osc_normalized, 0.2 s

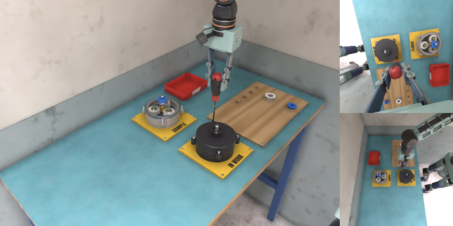R 543 37 1094, 0 0 -100, 99 13 0, 32. Base. Camera 83 720 1583, 56 -57 -60, -72 -70 -1

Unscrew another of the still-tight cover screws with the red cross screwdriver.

[-0.002, -0.011, 0.000, -0.002, 0.005, 0.682, 1.00, 0.000, 0.000, 0.000]
